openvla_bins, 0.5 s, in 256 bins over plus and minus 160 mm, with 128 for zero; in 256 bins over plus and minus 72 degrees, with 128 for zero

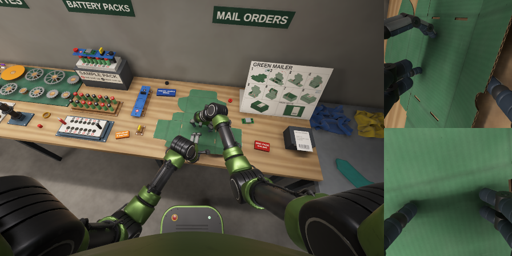R 59 -5 993, 6 38 92, 97 21 -15, 75, tips 0 -47 145, 12 45 147, -12 46 146. L 34 85 891, 29 -26 92, 7 97 25, 85, tips 0 51 146, 12 -50 147, -12 -50 147. Base. Head 0 60. Camera 878, 0 -50 -87

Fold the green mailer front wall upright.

128 128 128 128 128 128 158 128 128 128 128 128 128 128 128 128 128 123 123 128 128 128 170 128 128 128 128 128 128 128 128 128 128 128 128 128 128
